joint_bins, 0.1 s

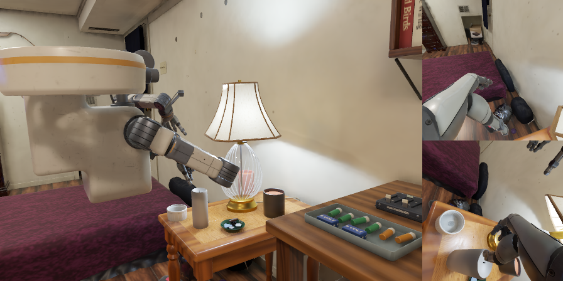R joints 58 16 -82 135 24 -95 38, 309 66 739, 30 -13 -94, 52 85 5, 25, tips 15 19 125, 15 73 125, 6 43 74, -10 40 66, -21 39 60. L joints 140 68 -119 142 -107 114 -17, 372 300 914, 56 2 -83, 3 -100 -1, 96, tips 15 12 123, 21 -106 124, 4 -106 125, -13 -107 122, -28 -104 102. Torso joints 381. Camera -191 -1001 1086, 49 86 -15, 87 -50 -3

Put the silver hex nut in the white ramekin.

125 142 141 133 141 132 130 49 128 127 128 128 125 128 128 128 128 128 128 128 128 128 128 128 128 128 128 128 128 128 255 128 128 128 128 128 128 128 128 128 128 128 128 128 128 128 128
